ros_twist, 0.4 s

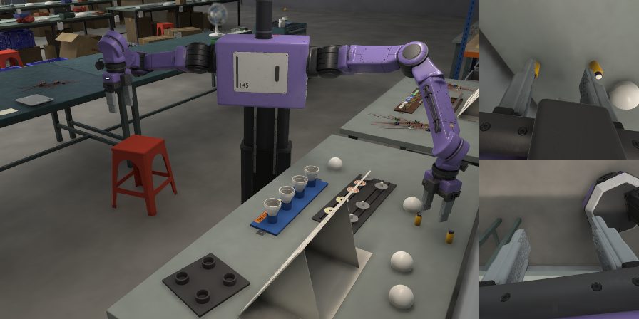R 310 -470 328, 0 0 -100, -97 24 0, 75. L 465 578 99, -1 -1 -100, -85 -52 1, 56. Base. Camera 1578 197 770, -89 -17 -43, -18 98 -1

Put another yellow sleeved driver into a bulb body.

right_twist: {linear: {x: 0.000, y: 0.001, z: 0.000}, angular: {x: 0.00, y: 0.00, z: 0.00}}
right_gripper: {position: 0.075}
left_twist: {linear: {x: 0.013, y: 0.096, z: -0.017}, angular: {x: 0.00, y: 0.00, z: 0.06}}
left_gripper: {position: 0.055}
cmd_vel: {linear: {x: 0.000, y: 0.000}, angular: {z: 0.002}}
